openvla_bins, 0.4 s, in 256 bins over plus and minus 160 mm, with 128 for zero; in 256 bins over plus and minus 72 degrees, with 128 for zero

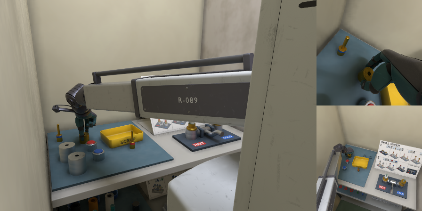R -321 126 946, -2 96 28, -15 -28 95, 39, tips 15 17 122, 24 70 123, 6 72 123, -7 28 64, -17 31 56. Base. Camera 433, 2 -96 -28

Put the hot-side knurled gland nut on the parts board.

150 93 122 128 147 134 133 128 129 128 128 132 128 128 131 128 127 130 135 126 128 134 128 128 128
